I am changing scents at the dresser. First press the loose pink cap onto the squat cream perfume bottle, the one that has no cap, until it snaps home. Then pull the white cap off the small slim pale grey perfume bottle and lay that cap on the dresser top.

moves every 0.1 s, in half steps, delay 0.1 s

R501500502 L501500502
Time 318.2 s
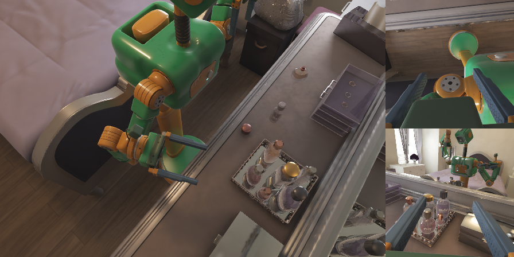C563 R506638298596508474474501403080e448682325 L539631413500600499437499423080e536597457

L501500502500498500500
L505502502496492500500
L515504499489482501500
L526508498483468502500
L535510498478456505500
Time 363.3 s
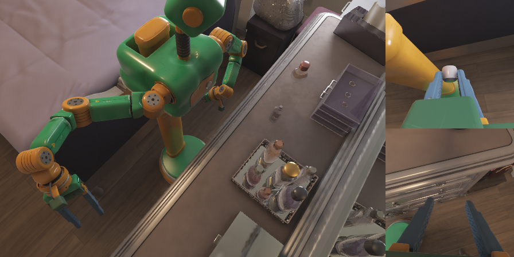C563 R428673271526587458414500448054e417644342 L506758438443573538569517571024e554690457

L559442587496528513500
L564438582496528513500
L567436576496528511500
L569432566496526509500
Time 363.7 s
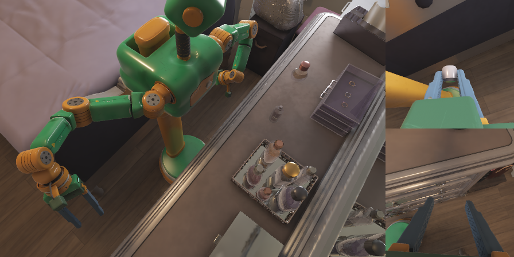C563 R428673271526587457414500448054e417644342 L518747453444570544578526557024e560676464

L570428559496526509500
L574422548496524506500
L575420538495522503500
L577418524493520499500
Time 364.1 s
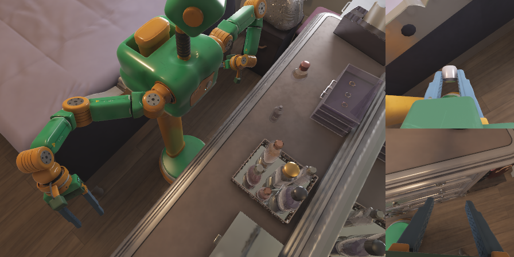C563 R429673271526587457414500449054e417644342 L533731465450571550586531541024e563653466

L579416510489520496500
L577416493487516493500
L574418478485514488500
L571422462481510485500
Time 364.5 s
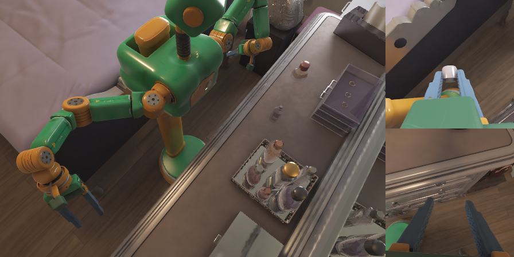C563 R429673271526587457414500449054e417644342 L551711464462579549592529525024e554628465

L568426448479506481500
L564432436475504477500
L560440427470502477500
L551450423469498478500
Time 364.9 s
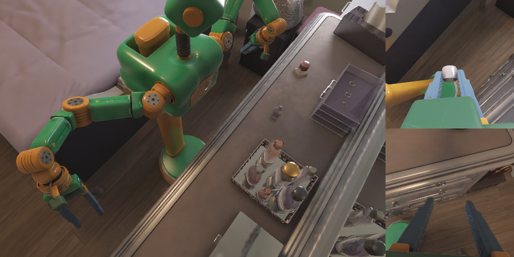C563 R429673271526587457414500449054e417644342 L563698453476590537597519518024e547623465

L545458421468496476500
L541466421466496477500
L537472423467496479500
L532476426465496480500
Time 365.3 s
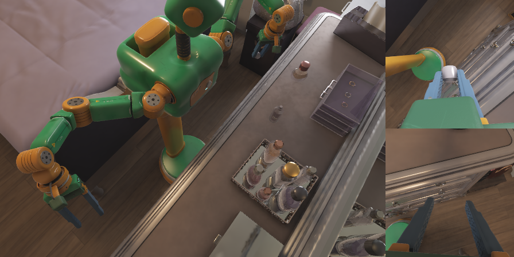C563 R429673271526587457414500449054e417644342 L573688435493599513598505517024e545623466

L530480427463494480500
L528484427461494481500
L527488430462494483500
L527490433463496485500
